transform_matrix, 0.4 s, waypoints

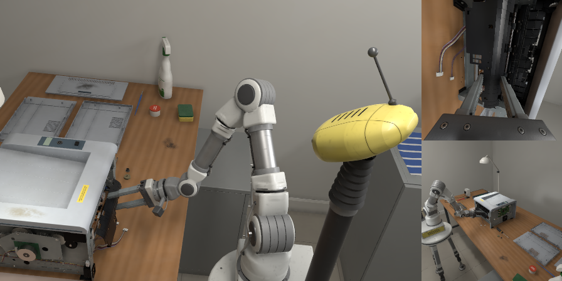R 475 -186 140, 92 2 -39, 39 0 92, 39. Camera 206 837 1180, 0 -80 -60, -99 -6 8
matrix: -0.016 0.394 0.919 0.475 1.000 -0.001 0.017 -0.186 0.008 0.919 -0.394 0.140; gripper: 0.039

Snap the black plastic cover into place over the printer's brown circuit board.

matrix: -0.010 0.205 0.979 0.494 1.000 -0.004 0.011 -0.186 0.006 0.979 -0.205 0.133; gripper: 0.029
